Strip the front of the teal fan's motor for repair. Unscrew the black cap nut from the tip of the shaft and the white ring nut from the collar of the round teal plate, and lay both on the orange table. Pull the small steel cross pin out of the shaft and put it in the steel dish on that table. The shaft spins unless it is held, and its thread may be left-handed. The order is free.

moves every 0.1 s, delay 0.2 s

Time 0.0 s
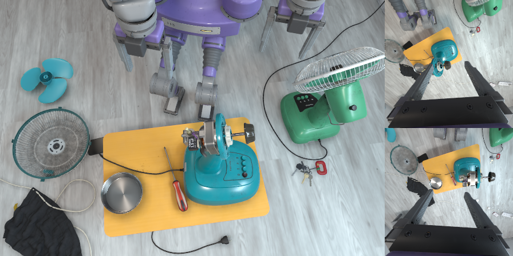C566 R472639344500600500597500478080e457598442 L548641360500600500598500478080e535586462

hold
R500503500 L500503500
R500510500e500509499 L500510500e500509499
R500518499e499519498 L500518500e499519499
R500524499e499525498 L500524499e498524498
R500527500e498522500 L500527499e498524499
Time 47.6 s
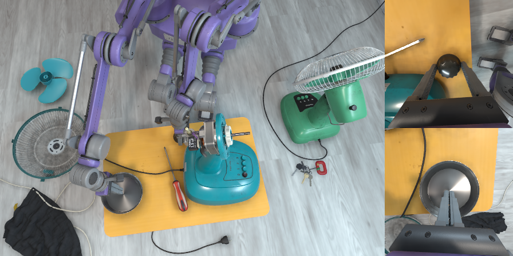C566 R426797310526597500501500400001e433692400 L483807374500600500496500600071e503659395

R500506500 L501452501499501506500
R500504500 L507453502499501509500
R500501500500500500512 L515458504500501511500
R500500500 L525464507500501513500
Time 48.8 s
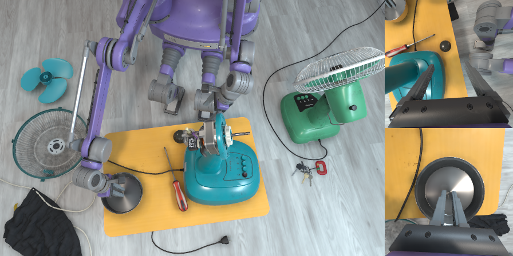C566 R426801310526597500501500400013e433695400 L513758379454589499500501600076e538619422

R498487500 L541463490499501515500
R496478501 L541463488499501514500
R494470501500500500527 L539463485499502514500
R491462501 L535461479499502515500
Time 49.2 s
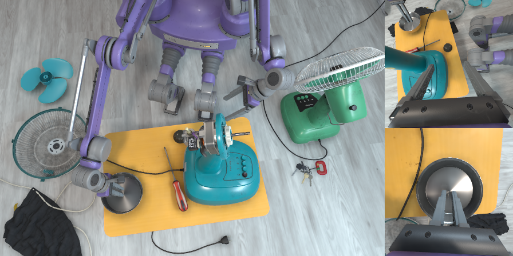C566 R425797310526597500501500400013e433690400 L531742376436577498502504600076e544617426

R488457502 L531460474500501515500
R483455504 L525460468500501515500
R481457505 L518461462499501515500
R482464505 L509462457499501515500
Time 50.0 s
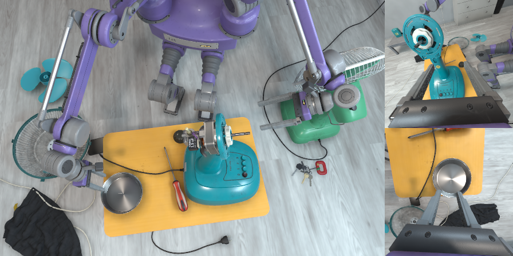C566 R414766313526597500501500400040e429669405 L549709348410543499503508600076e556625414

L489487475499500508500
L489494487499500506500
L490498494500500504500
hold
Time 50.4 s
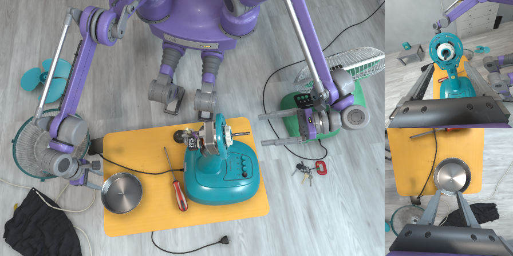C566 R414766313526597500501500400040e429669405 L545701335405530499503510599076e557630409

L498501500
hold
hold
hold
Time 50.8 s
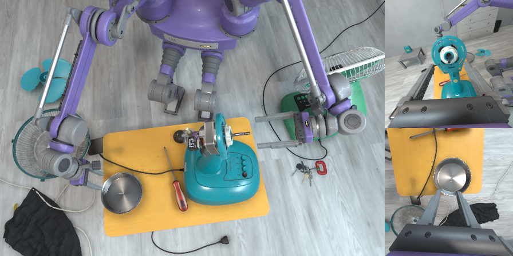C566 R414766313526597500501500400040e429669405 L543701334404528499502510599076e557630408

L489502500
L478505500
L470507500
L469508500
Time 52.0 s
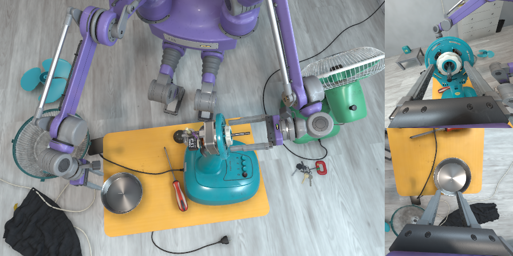C566 R414766313526597500501500400040e429669405 L524706334404528498501510599076e551628409

L500500500500500500460
L500500500500500500460
L500500499500500500460
L500500499500500500490
L500500499500500500490
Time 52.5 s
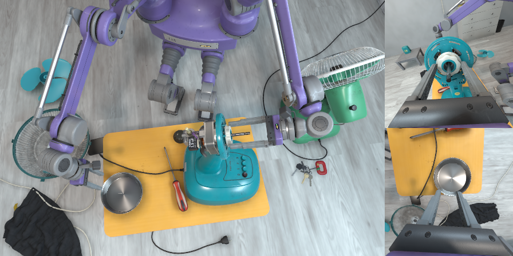C566 R414766313526597500501500400040e429669405 L524706334404528499502510599063e550628409

L500500499500500500490
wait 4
L500500499518494500500
L500500499537489500500
L500500499546486501500
L500500499547486501500
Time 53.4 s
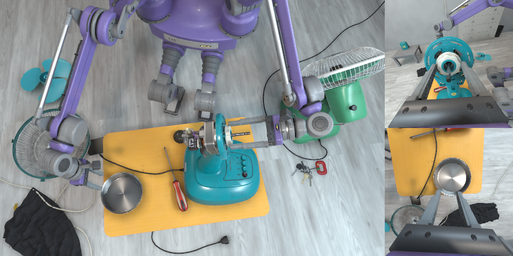C566 R414766313526597500501500400040e429669405 L524706334404528499495485599063e550628409

L500500499547486501500
L500500499546486500500
L500500499546486500500
L500500499546486501500
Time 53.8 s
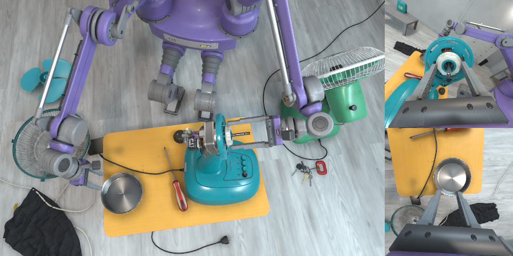C566 R414766313526597500501500400040e429669405 L524706334404528499478426564063e550628409

L500500499546486501500
L500500499542487501500
L500500499527492501500
L500500499510497501513
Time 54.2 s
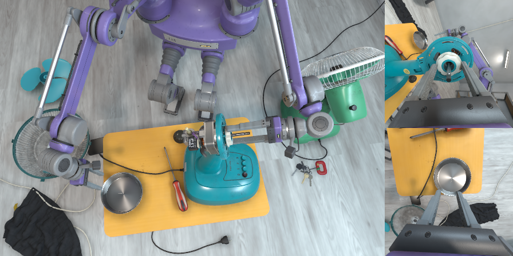C566 R414766313526597500501500400040e429669405 L524706334404528499472404501063e551628409

hold
hold
hold
L500500500500500500500
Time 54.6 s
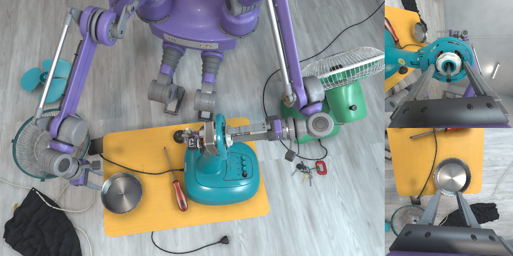C566 R414766313526597500501500400040e429669405 L524706334404528499473404491076e551629409

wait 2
L500500500477506500500
L500500500455512500500
L500500501446515499500
L500500500446516499500
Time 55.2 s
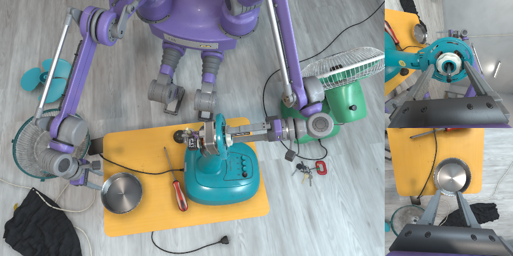C566 R414766313526597500501500400040e429669405 L524706334404527498473405514076e551629409

L500500500446516499500
L500500500446516500500
L500500500445516500500
L500500500445516500500
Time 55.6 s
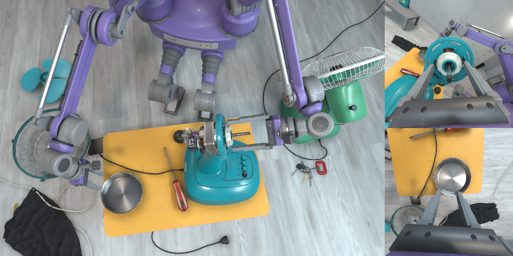C566 R414766313526597500501500400040e429669405 L524706334404528499483446583076e551628409

L500500500445515499500
L500500500446515499500
L500500500446516499500
L500500500445516499500
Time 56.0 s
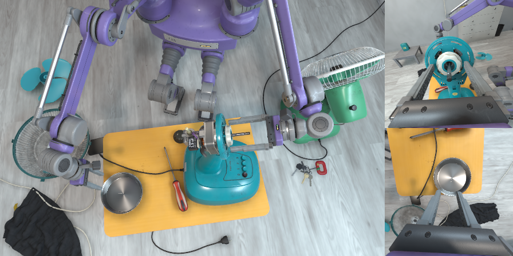C566 R414766313526597500501500400040e429669405 L524706334404528498505523597076e551628409

L500500500445516500500
L500500500446516500500
L500500500446516499500
L500500500445516499500
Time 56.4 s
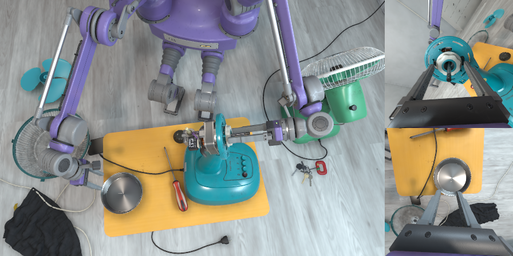C566 R414766313526597500501500400040e429669405 L524706334404527499523585547076e551629409

L500500500445516499500
L500500500446515500500
L500500500446515500500
L500500500445516499500
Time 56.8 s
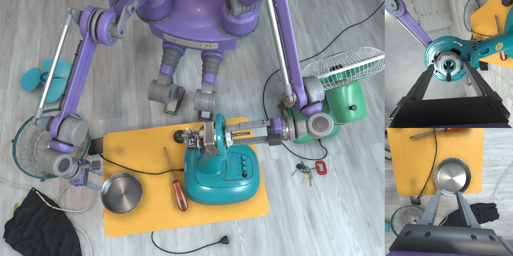C566 R414766313526597500501500400040e429669405 L524706334404528499527590466076e551629409

L500500500445516499500
L500500500446516499500
L500500500446515500500
L500500500445515500500
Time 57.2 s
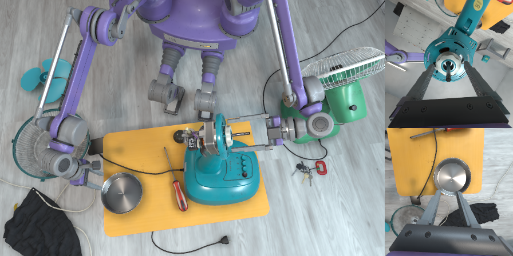C566 R414766313526597500501500400040e429669405 L524706334404528499512536408076e551629409

L500500500445516499500
L500500500445516499500
L500500500446516500500
L500500500449514500500
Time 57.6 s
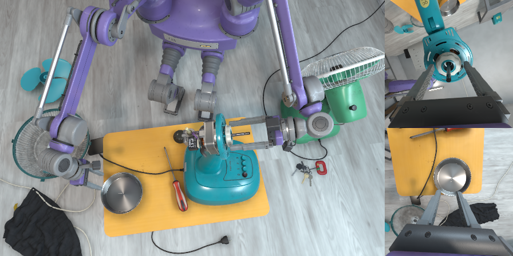C566 R414766313526597500501500400040e429669405 L524706334404528499489458410076e551628409

L500500500468509500500
L500500500488503500500
hold
L500500500500500500460
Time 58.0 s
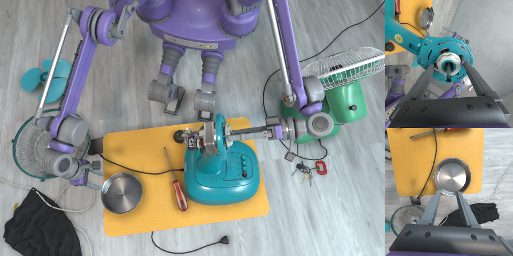C566 R414766313526597500501500400040e429669405 L524706334404527499477416451076e551629409

L500500500500500500460
L500500500500500500460
L500500500500500500460
L500499500500500500490
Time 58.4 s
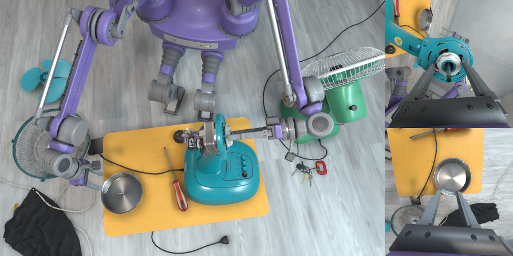C566 R414766313526597500501500400040e429669405 L524706334404527498477416451061e551629409

L500499500500500500490
L500499500500500500490
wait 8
L500498500523494500500
L500498500545487500500
L500498500554485501500
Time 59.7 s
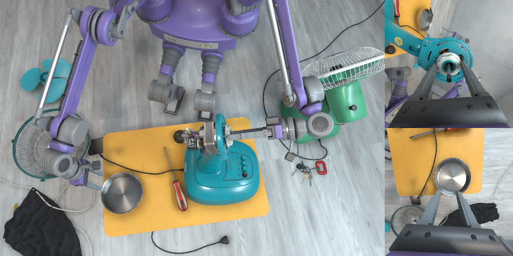C566 R414766313526597500501500400040e429669405 L524706334404528498477418448060e551628409

L500498500554484501500
L500498500554484501500
L500498500554484501500
L500498500555484501500
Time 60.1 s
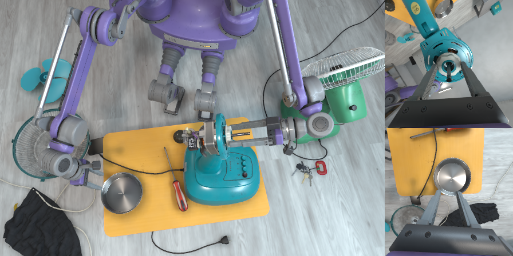C566 R414766313526597500501500400040e429669405 L524706334404528499495480402060e550628409

L500498499555483502500
L500498499554483502500
L500498499554483502500
L500498499554483502500
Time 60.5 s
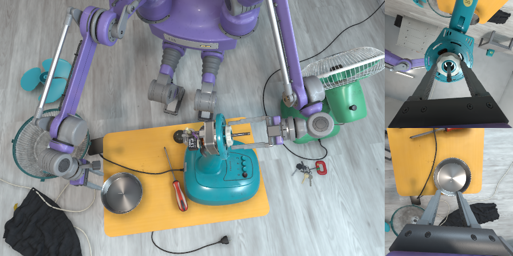C566 R414766313526597500501500400040e429669405 L524706334404529500517556419060e551628409

L500498498554483501500
L500499498554483501500
L500499498554482501500
L500499499554482501500
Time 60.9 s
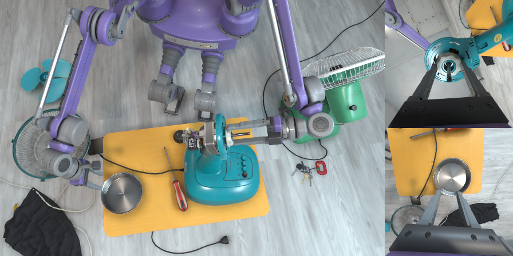C566 R414766313526597500501500400040e429669405 L524705334404529500528595489060e551629409

L500500498554482501500
L500500498554482501500
L500500498554482501500
L500500498554482500500
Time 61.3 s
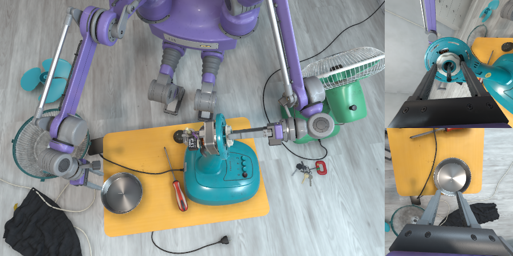C566 R414766313526597500501500400040e429669405 L524705334404528501521572566060e551629408

L500500498554482500500
L500501499554482500500
L500501499555482500500
L500501499555483500500
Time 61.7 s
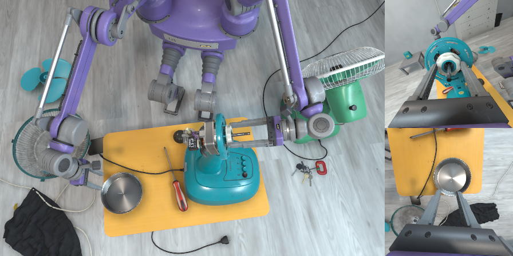C566 R414766313526597500501500400040e429669405 L524705334404527500500501600060e551629408

L500501499554483500500
L500501499554483499500
L500500500555484500500
L500500500555484500500
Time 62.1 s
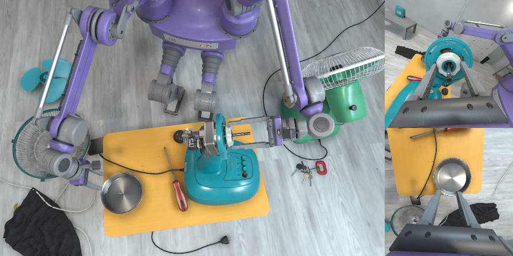C566 R414766313526597500501500400040e429669405 L524705334404527499480429567060e551629408

L500500500551485499500
L500500500532491500500
L500500500512497500516
hold
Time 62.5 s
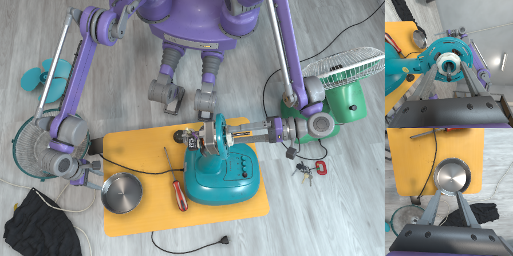C566 R414766313526597500501500400040e429669405 L524705334404527498473404496060e551629409

L499500500500500499500
hold
L500500500
hold
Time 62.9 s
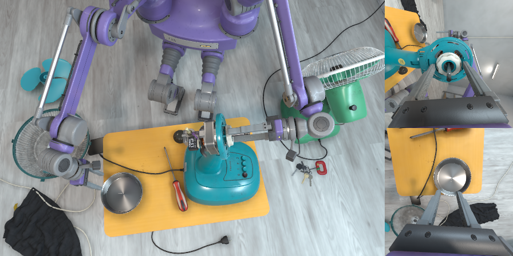C566 R414766313526597500501500400040e429669405 L524705334404528498473404491076e551628409

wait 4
L500501500
hold
hold
hold
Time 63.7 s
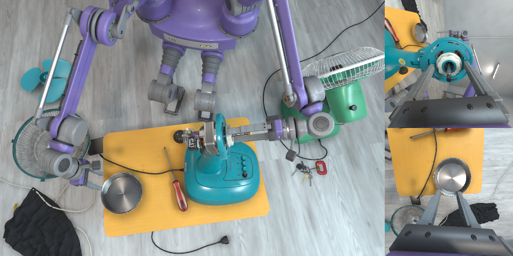C566 R414766313526597500501500400040e429669405 L524706334404528498472404492076e551629409

L500500500478506500500
L500500500456513500500
L500500500446516500500
L500500500445516499500
L500500500445515499500
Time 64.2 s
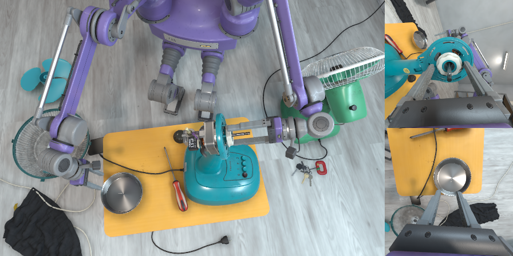C566 R414766313526597500501500400040e429669405 L524706334404528499474410534076e551629408

L500500500446515500500
L500500500446516500500
L500500500445516499500
L499500500445516499500
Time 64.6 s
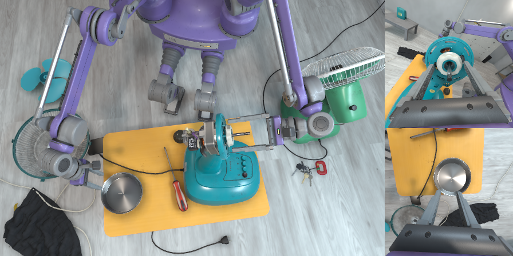C566 R414766313526597500501500400040e429669405 L524706334404527498488464592076e551629409

L499500500446516499500
L500500500446516500500
L500500500445516500500
L500500500445515500500
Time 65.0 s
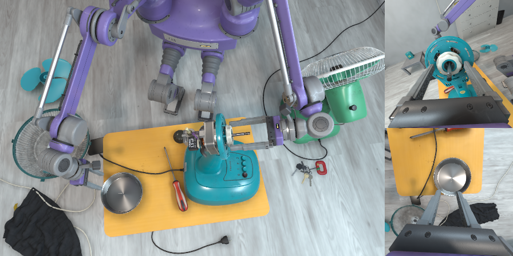C566 R414766313526597500501500400040e429669405 L524706333404528499511542590076e551629409

L500500500446515499500
L500500500446516499500
L500500500445516499500
L500500500445516500500
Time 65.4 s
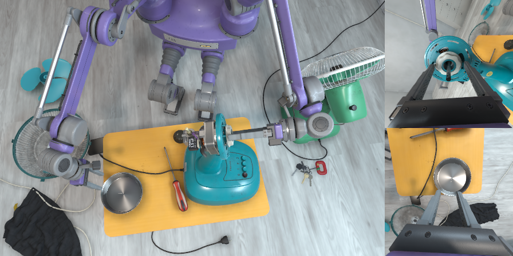C566 R414766313526597500501500400040e429669405 L524706334404528498526592528076e551629409

L500500501446516500500
L500500500446515499500
L500500500445515499500
L500500500445516499500
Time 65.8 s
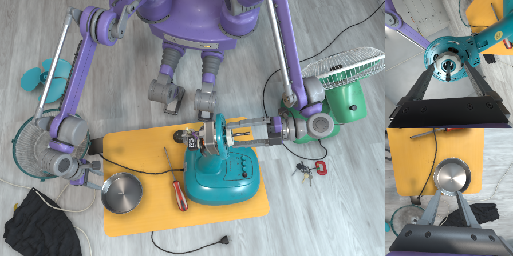C566 R414766313526597500501500400040e429669405 L524706334404527499524582448076e551629409

L500500500446516499500
L500500500446516500500
L500500500445516500500
L500500500445515500500
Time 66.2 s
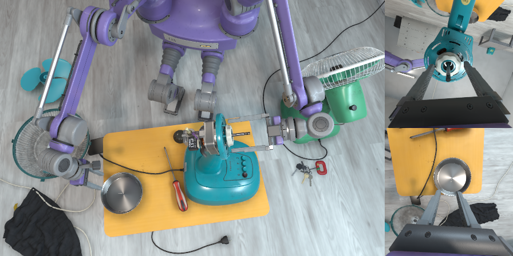C566 R414766313526597500501500400040e429669405 L524706334404528499506517402076e551629409

L500500500445515499500
L500500500445515499500
L500500500449515499500
L500500500468509500500
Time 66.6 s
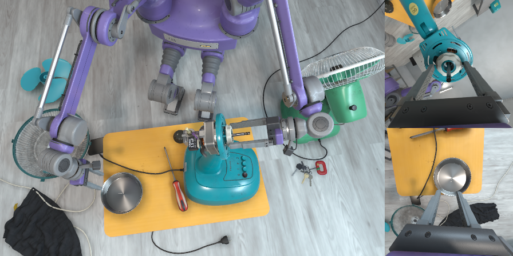C566 R414766313526597500501500400040e429669405 L524706334404528498484441421076e551628409

hold
L500500500498501500500
L500500500500500500460
L499500500500500500460
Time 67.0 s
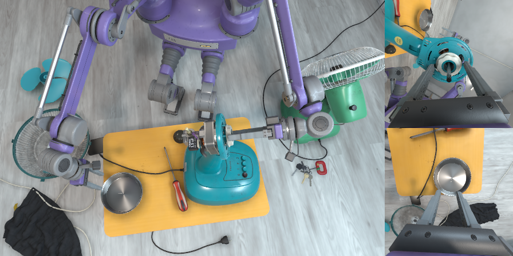C566 R414766313526597500501500400040e429669405 L524706334404528498477416451076e551628409

L500500500500500500460
L500500500500500500460
L500500500501500500490
L500500500501500500490
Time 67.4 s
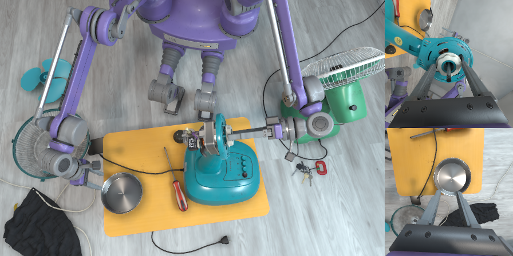C566 R414766313526597500501500400040e429669405 L524706334404528498477416451063e551628409

L500500500500500500490
hold
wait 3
L500500500522494500500
L500500500545487500500
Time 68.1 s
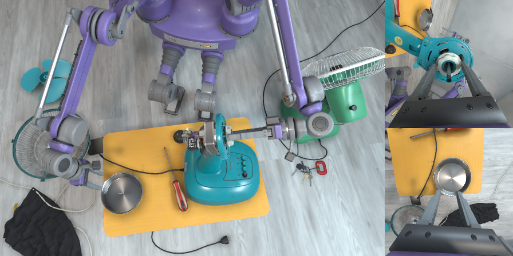C566 R414766313526597500501500400040e429669405 L524706334404528498477416451063e551628409

L500500500554484501500
L500500500554484501500
L500499499554485501500
L500499499555484501500
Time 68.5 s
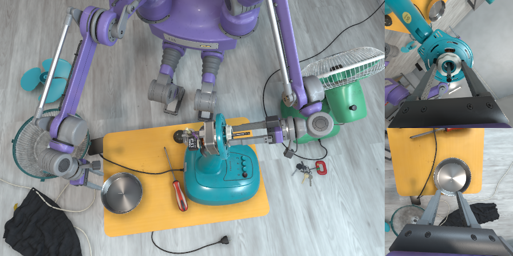C566 R414766313526597500501500400040e429669405 L524706334404528498490461409063e551628409

L500499499555484501500
L500499499554484501500
L500499499554484501500
L500500499555483501500
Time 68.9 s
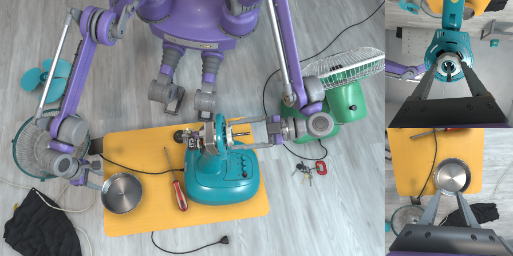C566 R414766313526597500501500400040e429669405 L524706334404528499512539409063e551628409

L500500499555483501500
L500500498554483501500
L500500498554484501500
L500500498554483501500
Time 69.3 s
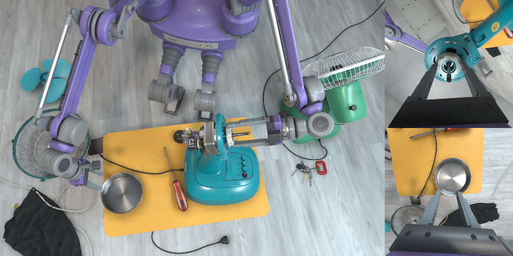C566 R414766313526597500501500400040e429669405 L524706334404528499527591469063e551628409

L500500498555483501500
L500501498555483501500
L500501498554483501500
L500501498554483501500
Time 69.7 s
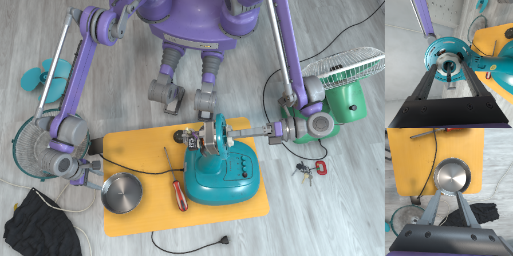C566 R414766313526597500501500400040e429669405 L524705334404528500524583550063e551628409

L500501499554483501500
L500501499554483501500
L500501499555483501500
L500501499555483501500
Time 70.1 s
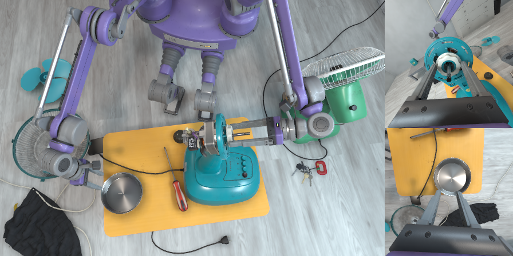C566 R414766313526597500501500400040e429669405 L524705334404528500506521598063e551629409

L500501499554483500500
L500501499554483500500
L500501499554483500500
L500501499554483500500
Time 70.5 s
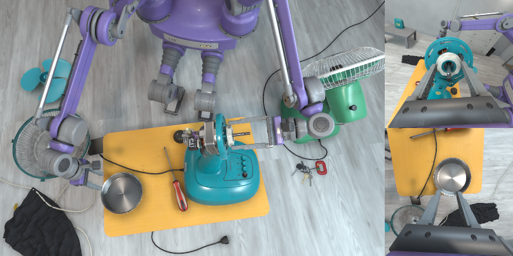C566 R414766313526597500501500400040e429669405 L524705334404527500484444581063e551629409

L500501500555483500500
L500501500551485500500
L500501500532490500500
L500501500512496500513
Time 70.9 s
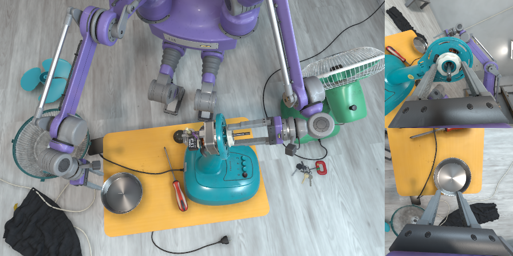C566 R414766313526597500501500400040e429669405 L524705334404527499473404511063e551629409

hold
hold
hold
hold
